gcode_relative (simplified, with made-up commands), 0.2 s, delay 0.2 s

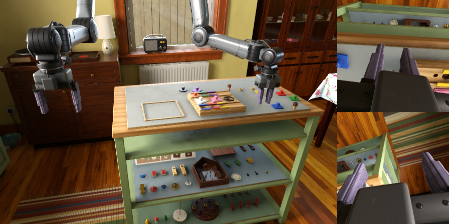R 596 -277 225, 0 0 -100, 0 -100 0, 94. L 342 532 99, 0 0 -100, -2 -100 0, 30. Base. Camera 1278 12 542, -89 7 -45, 8 100 -1

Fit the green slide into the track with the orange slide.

T2 G91 G1 X-25.8 Y39.0 Z-1.1 A0.2 B0.3 C-1.7 S29.7
